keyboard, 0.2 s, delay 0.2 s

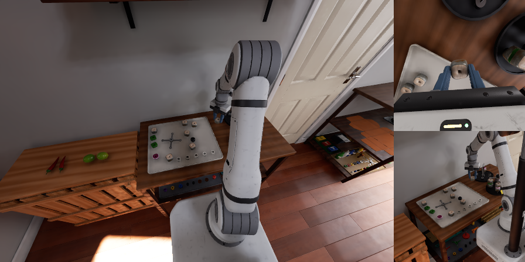R 133 565 608, 0 100 0, 75 0 -66, 36. Base. Camera 1527, 0 74 67, 100 0 0

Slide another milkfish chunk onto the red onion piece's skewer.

> d30 r18 w23 q7 x1
